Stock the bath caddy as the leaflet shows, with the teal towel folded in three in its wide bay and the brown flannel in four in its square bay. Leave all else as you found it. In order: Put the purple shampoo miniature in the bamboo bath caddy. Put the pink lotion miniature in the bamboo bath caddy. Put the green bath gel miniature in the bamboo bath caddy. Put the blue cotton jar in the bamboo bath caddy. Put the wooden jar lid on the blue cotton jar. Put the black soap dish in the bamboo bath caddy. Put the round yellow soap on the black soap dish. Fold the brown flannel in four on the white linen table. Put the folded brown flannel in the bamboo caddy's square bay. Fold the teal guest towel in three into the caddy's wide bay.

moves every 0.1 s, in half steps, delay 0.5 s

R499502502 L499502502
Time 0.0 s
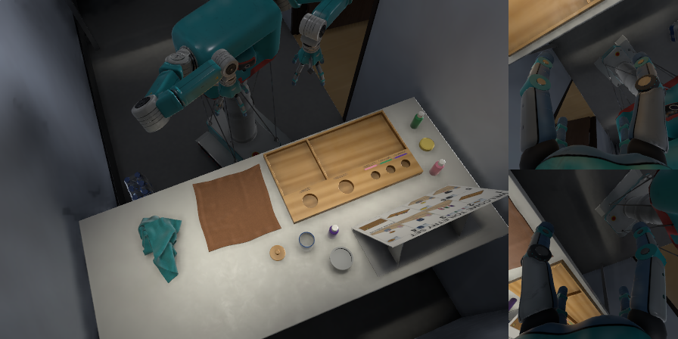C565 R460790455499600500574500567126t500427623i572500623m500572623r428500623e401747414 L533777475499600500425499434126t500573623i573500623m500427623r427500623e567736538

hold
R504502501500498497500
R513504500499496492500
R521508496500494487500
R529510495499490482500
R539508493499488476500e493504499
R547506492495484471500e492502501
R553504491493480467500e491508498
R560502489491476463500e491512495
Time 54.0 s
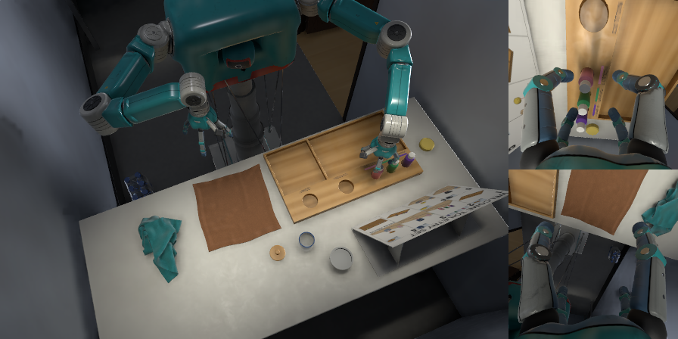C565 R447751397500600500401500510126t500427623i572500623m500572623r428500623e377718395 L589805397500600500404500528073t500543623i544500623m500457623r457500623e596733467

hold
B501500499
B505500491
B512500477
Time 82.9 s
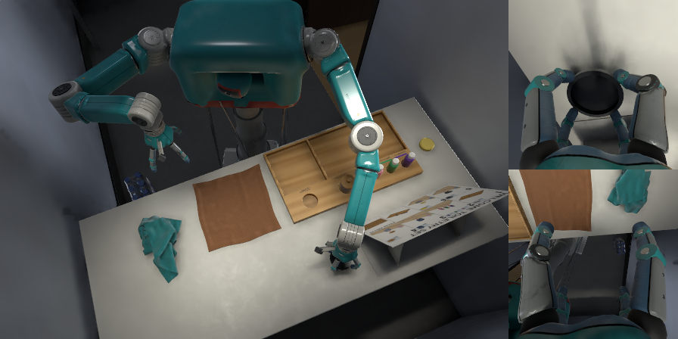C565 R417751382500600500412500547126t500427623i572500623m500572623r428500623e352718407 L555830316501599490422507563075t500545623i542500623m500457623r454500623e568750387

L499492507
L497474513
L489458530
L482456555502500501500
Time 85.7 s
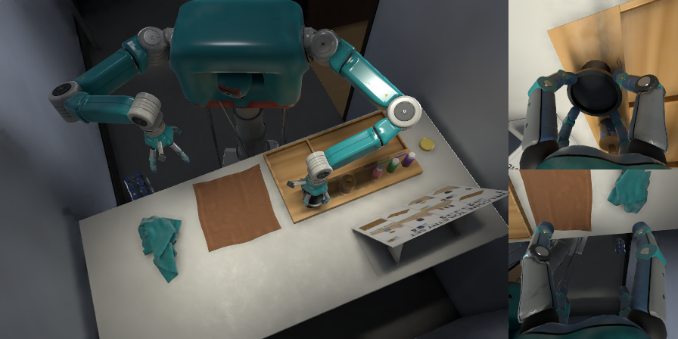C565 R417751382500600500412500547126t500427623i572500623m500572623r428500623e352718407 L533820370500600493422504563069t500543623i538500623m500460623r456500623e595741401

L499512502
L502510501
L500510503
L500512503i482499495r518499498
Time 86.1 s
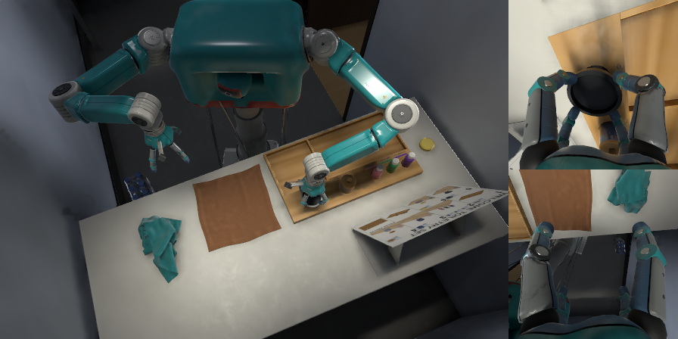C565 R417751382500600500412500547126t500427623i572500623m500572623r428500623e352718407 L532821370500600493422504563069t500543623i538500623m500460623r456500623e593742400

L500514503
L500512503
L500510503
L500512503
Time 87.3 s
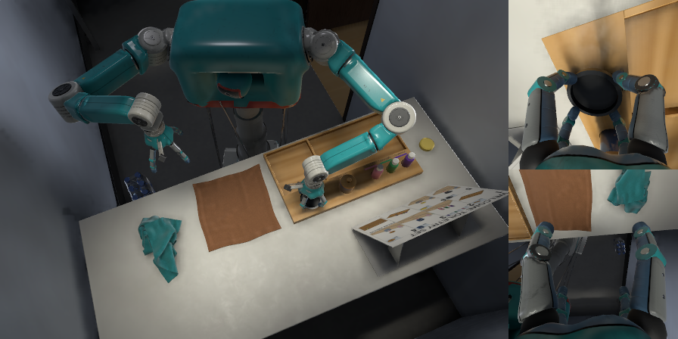C565 R417751382500600500412500547126t500427623i572500623m500572623r428500623e352718407 L531826370500600493422504563069t500543623i538500623m500460623r456500623e592744400

Lt500501500i501500500m500499500r499500500
Lt500502500i503500500m500497500r498500500
Lt500504500i504500500m500496500r496500500
Lt500507500i512500500m500490500r493500500
L500502500t500509500i513500500m500488500r490500500
Lt500505500m500491500r494500500
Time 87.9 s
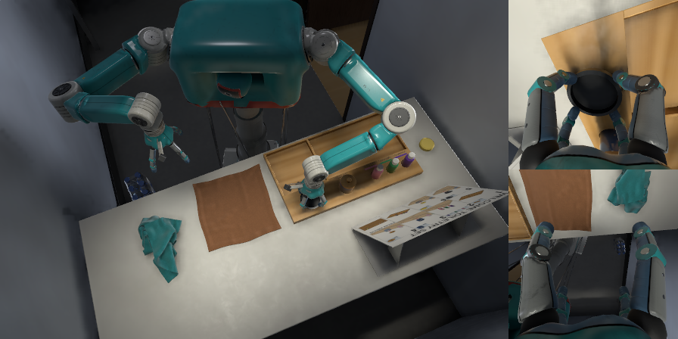C565 R417751382500600500412500547126t500427623i572500623m500572623r428500623e352718407 L531826370500600493422504563070t500544623i539500623m500460623r455500623e592744400

Lr499500500
hold
hold
hold
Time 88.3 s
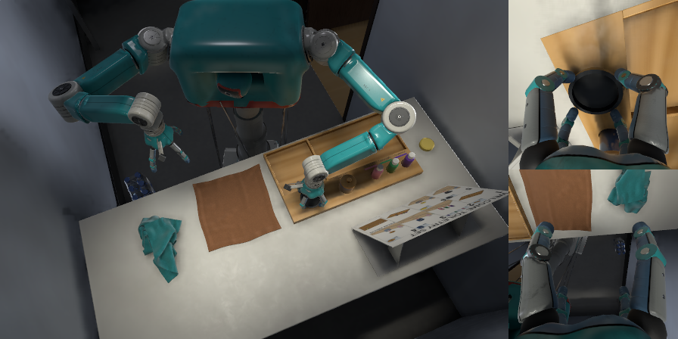C565 R417751382500600500412500547126t500427623i572500623m500572623r428500623e352718407 L531825370500600493422504563079t500548623i544500623m500455623r451500623e593744400

L500486503i499500500m500501500r501500500
L500466503
L506442502
L517426501
L540432498
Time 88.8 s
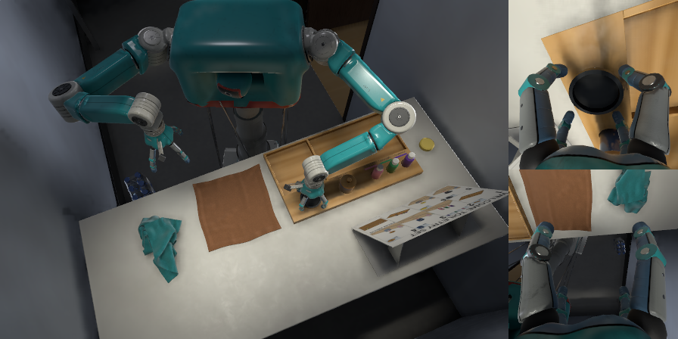C565 R417751382500600500412500547126t500427623i572500623m500572623r428500623e352718407 L531826370500600493422504563093t500553623i553500623m500447623r446500624e592744400

L562448499503500500500
L582466499
L594482498502500501500
L599494497502498501500
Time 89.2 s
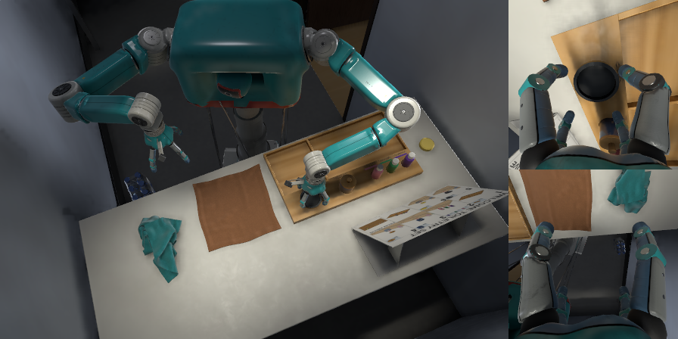C565 R417751382500600500412500547126t500427623i572500623m500572623r428500623e352718407 L533814370500600493422504563092t500553623i553500623m500447623r447500624e596737402

L601500496503498500500
L599502494
L592500494
L571500498502500501500
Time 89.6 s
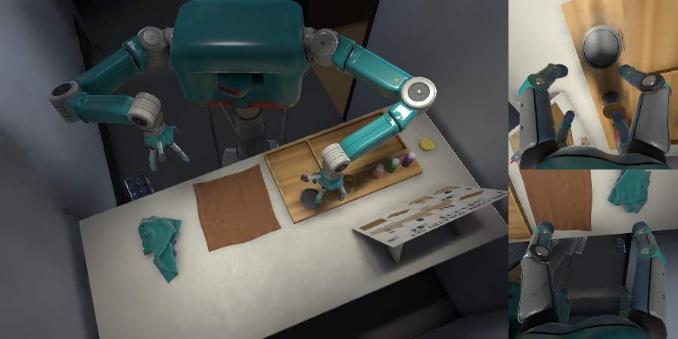C565 R417751382500600500412500547126t500427623i572500623m500572623r428500623e352718407 L548805369500600494423504563092t500553623i553500623m500448623r447500624e603730409

L547500499
L523502500
hold
hold
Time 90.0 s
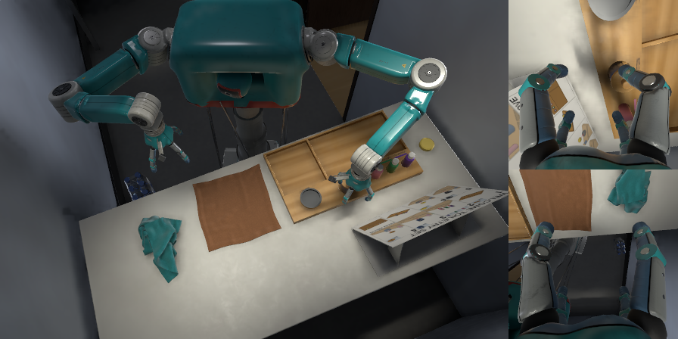C565 R417751382500600500412500547126t500427623i572500623m500572623r428500623e352718407 L570805368501600496422503563092t500553623i553500623m500448623r447500624e611724421

hold
B500500504
B500500515
B500500532
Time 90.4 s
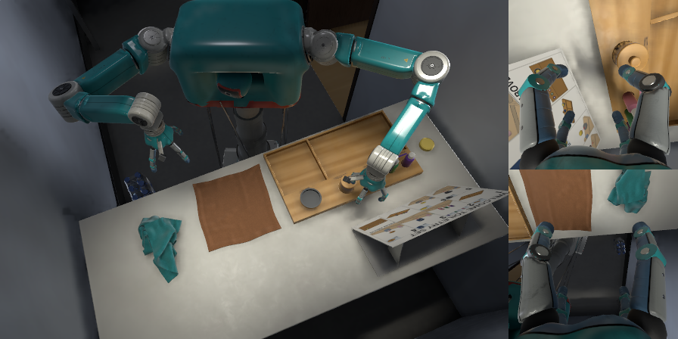C565 R417751382500600500412500547126t500427623i572500623m500572623r428500623e352718407 L578805368500600497422502563092t500553623i553500623m500448623r447500624e613722426

L502502504 B500501547
R503502502 L503502502 B500502557
L502502501 B500504565
R501502498 B500505568
L500502503 B501507566
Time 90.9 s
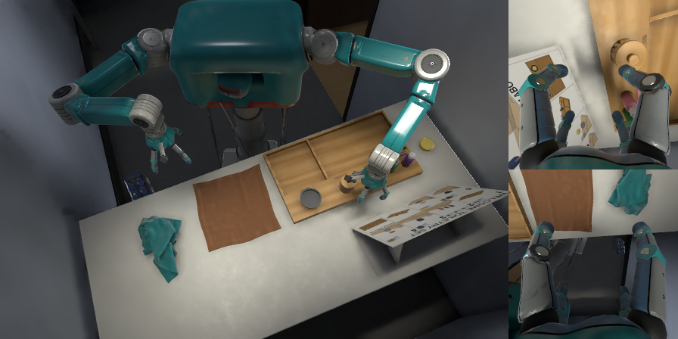C565 R420751380500600500410500543126t500427623i572500623m500572623r428500623e354718401 L582805372500600497419502559092t500553623i553500623m500448623r447500624e614722432

B500510559
B500512546
L498500499 B499514533
B499515516
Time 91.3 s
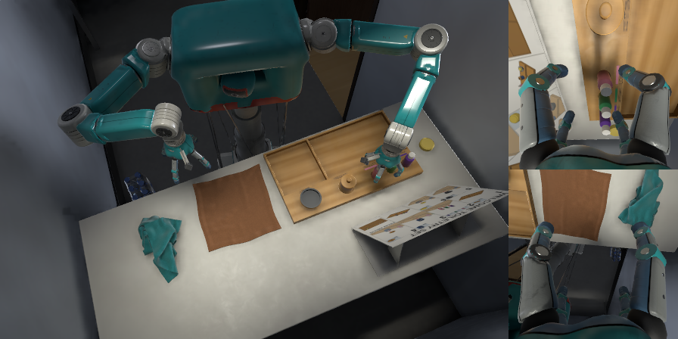C565 R435751373500600500404500528126t500427623i572500623m500572623r428500623e363718386 L595805392501600497411502546092t500553623i553500623m500448623r447500624e617722452

R496502502 L497500498
hold
hold
hold
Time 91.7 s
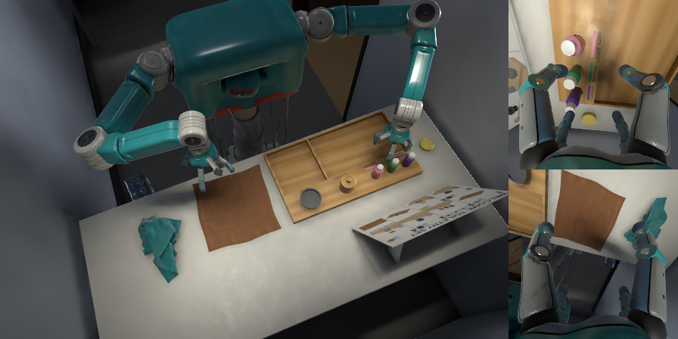C565 R450751367500600500401500512126t500427623i572500623m500572623r428500623e379718366 L606805413501600497405502530092t500553623i553500623m500448623r447500624e617722477

hold
hold
hold
L517502508t500495500i495500500m500504500r507500500 B500500500
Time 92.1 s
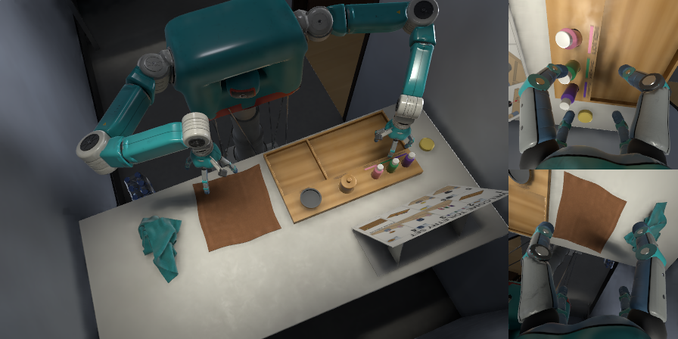C565 R452751366500600500401500510126t500427623i572500623m500572623r428500623e382718363 L606805414501600497404502528092t500553623i553500623m500448623r447500624e616722481

L540504514r510500500
L568508521i495500500m500505500r504500500
L587510528502500501500t500498500i495500500m500505500r504500500
L598510534i495500500m500505500
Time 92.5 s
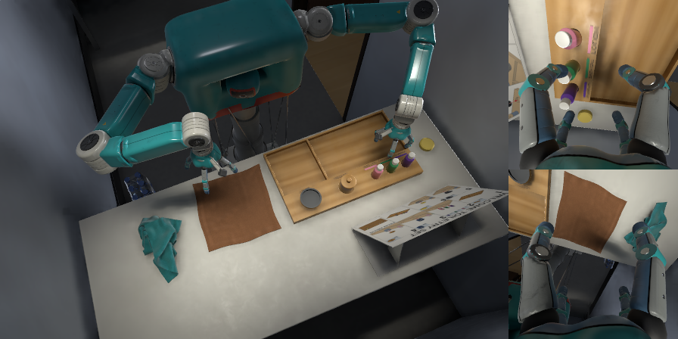C565 R451751366500600500401500510126t500427623i572500623m500572623r428500623e382718364 L606805414501600497404502528092t500553623i553500623m500448623r447500624e616722481

L604508534t500498500i497500500
L604508534t500496500
L599512533502500501500i495500499m500505499r505500499
L586526527i499500500m500501500r501500500
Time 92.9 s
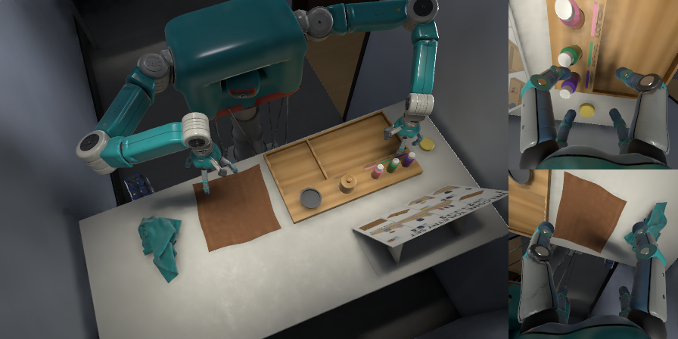C565 R452751366500600500401500510126t500427623i572500623m500572623r428500623e382718363 L617806417501600498404502528083t500548623i548500623m500452623r454500624e616722484

L568544521501500498500
L541568512
L516584505i501500500m500499500r499500500
L504574501
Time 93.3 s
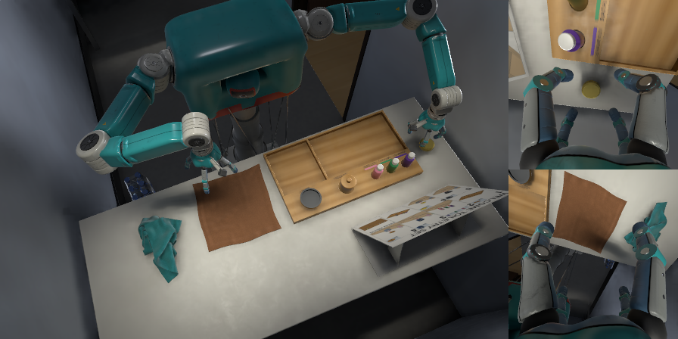C565 R451751366500600500401500510126t500427623i572500623m500572623r428500623e382718364 L642808426500600499404500528074t500544623i543500623m500457623r457500623e616723486

L502552501
L499526502
L499508502
L499502502
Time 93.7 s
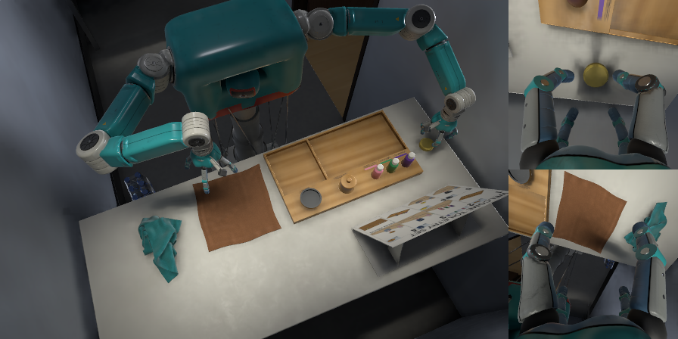C565 R452751366500600500401500510126t500427623i572500623m500572623r428500623e382718364 L652819429500600500404500528074t500544623i543500623m500457623r457500623e616730482

hold
L499504502
L498510503
L497520508
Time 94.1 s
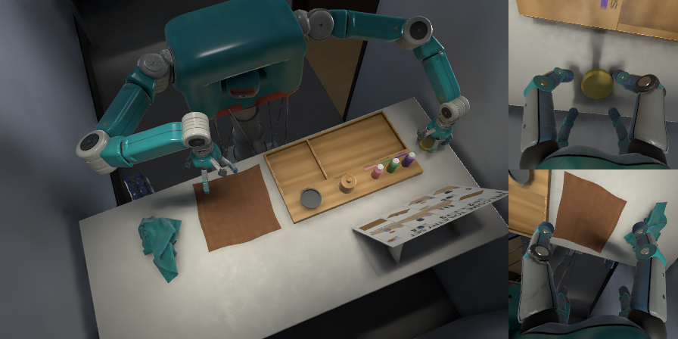C565 R451751366500600500401500510126t500427623i572500623m500572623r428500623e382718364 L652828429500600500404500528074t500544623i544500623m500456623r456500623e615738479

L497530508e499510492
L498534506
L499526502
L499518502
hold
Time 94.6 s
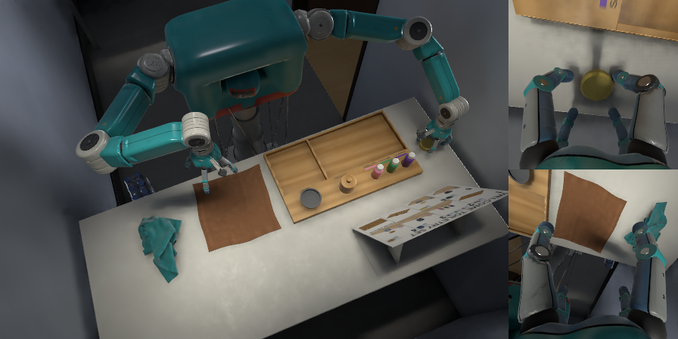C565 R451751366500600500401500510126t500427623i572500623m500572623r428500623e382718364 L652830429500600500404500528074t500544623i544500623m500456623r456500623e615738479

L500502503
hold
hold
Lt500496500i496500500m500504500r504500500
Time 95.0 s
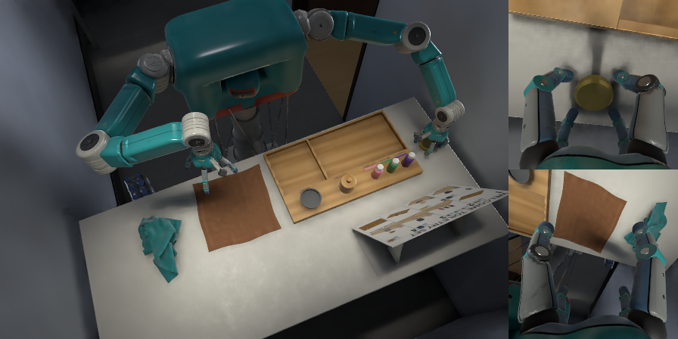C565 R452751366500600500401500510126t500427623i572500623m500572623r428500623e382718364 L651836430500600500404500528074t500544623i544500623m500456623r456500623e615741477

Lt500495500i495500500m500505500r505500500
Lt500495500i495500500m500505500r505500500
Lt500495500i495500500m500505500r505500500
L500502500t500495500i495500500m500505500r505500500
Lt500495500i495500500m500505500r506500500
Lt500495500i495500500m500505500r506500500
